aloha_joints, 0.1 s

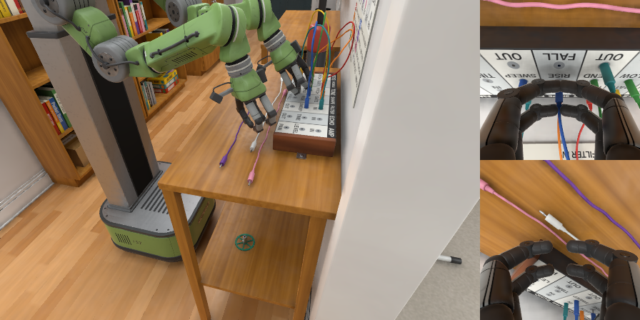R joints 1 -3 29 87 143 117 10, 551 -197 809, 30 3 -95, -63 76 -17, 16, tips 19 -16 131, 18 16 131, -18 16 131, -18 -16 131. L joints -26 1 50 49 6 -81 -39, 643 -2 835, 59 2 -81, 0 100 2, 0, tips 19 5 131, 18 -4 131, -18 -10 130, -18 8 130. Torso joints 682. Base. Camera 687 -801 1183, -25 75 -61, 96 28 -4
[-0.457, 0.012, 0.871, 0.864, 0.100, -1.410, -0.684, 0.00, 0.019, 0.005, 0.131, 0.018, -0.004, 0.131, -0.018, -0.010, 0.130, -0.018, 0.008, 0.130, 0.018, -0.047, 0.501, 1.511, 2.496, 2.035, 0.167, 0.13, 0.019, -0.016, 0.131, 0.018, 0.016, 0.131, -0.018, 0.016, 0.131, -0.018, -0.016, 0.131, 0.682, 0.000, 0.000, 0.000]

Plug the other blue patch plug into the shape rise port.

[-0.456, 0.015, 0.864, 0.858, 0.100, -1.406, -0.685, 0.00, 0.018, -0.014, 0.114, 0.018, 0.025, 0.104, -0.018, 0.017, 0.109, -0.018, -0.019, 0.108, 0.018, -0.045, 0.500, 1.509, 2.496, 2.036, 0.167, 0.13, 0.019, -0.016, 0.131, 0.018, 0.015, 0.131, -0.018, 0.016, 0.131, -0.018, -0.017, 0.131, 0.682, 0.000, 0.000, 0.000]
